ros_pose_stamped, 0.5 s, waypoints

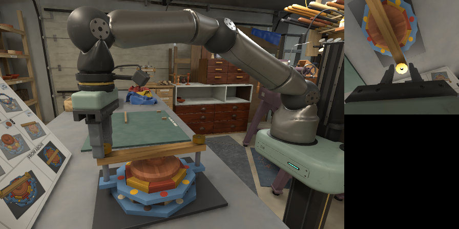R 700 145 125, 0 0 -100, 24 97 0, 40. Base. Camera 646 517 293, -24 -93 -27, -97 24 1
pose: {position: {x: 0.6997, y: 0.1449, z: 0.1249}, orientation: {x: 0.122, y: 0.993, z: -0.002, w: 0.001}}
gripper: {position: 0.0401}
base: {forward: 0.0000, left: 0.0000, turn_left: 0.000}

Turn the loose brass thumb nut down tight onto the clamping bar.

pose: {position: {x: 0.6990, y: 0.1449, z: 0.1252}, orientation: {x: 0.109, y: 0.994, z: 0.000, w: -0.002}}
gripper: {position: 0.0181}
base: {forward: 0.0000, left: 0.0004, turn_left: 0.000}
